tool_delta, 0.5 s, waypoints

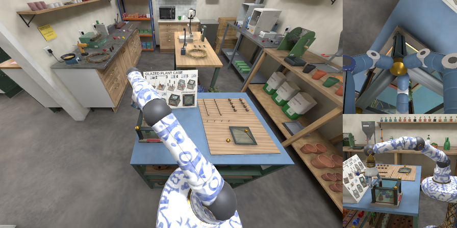R -195 560 540, 0 100 0, 99 0 11, 19, tips 0 -19 133, 16 4 131, -11 12 132. Base. Head 0 49. Camera 1604, 0 75 66, 100 0 0

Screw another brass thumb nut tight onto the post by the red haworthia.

R500500499501500468485t500513491i480499487m510482488 B500500500 E499500
